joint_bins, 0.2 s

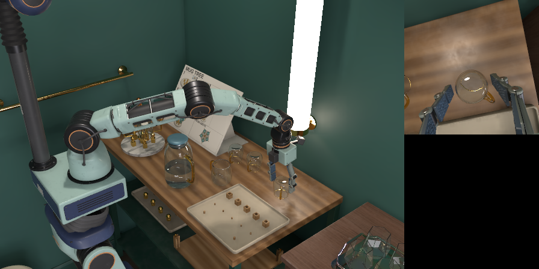R joints 35 71 29 57 -31 52 -9, 673 -240 858, 13 1 -99, 2 -100 -1, 86. Torso joints 425. Base. Camera -392 -1197 1894, 51 70 -51, 80 -59 -2

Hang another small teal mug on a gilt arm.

128 130 127 127 128 127 128 159 128 128 128 128
